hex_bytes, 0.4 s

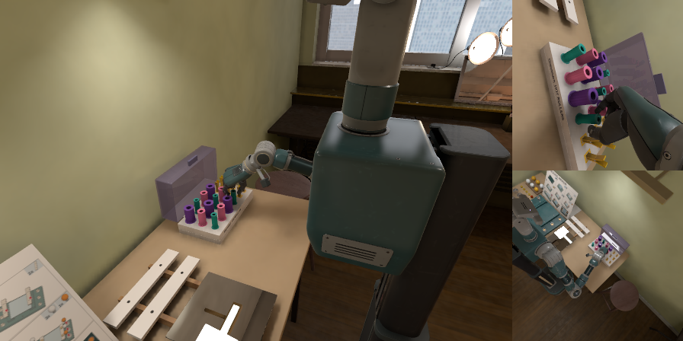R -91 592 872, -10 91 39, -97 0 -24, 14, tips 15 26 124, 15 68 125, 6 44 70, -10 42 63, -21 38 58. Base. Camera 687, 0 49 87, 100 1 0

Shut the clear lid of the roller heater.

7A380571B80B80481AD978008008008008008007FF7FC81F8017F380F7FA80B80F800800800
